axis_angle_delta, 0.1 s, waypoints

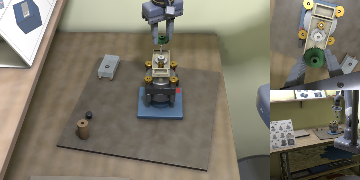R 422 -244 228, 0 0 -100, 99 14 0, 37. Camera 823 742 942, -23 -72 -65, -95 32 -2

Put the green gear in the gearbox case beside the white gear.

position: 0.0 -0.1 -1.0; rotation: -0.49 0.20 0.85 0.2; gripper: 2.7
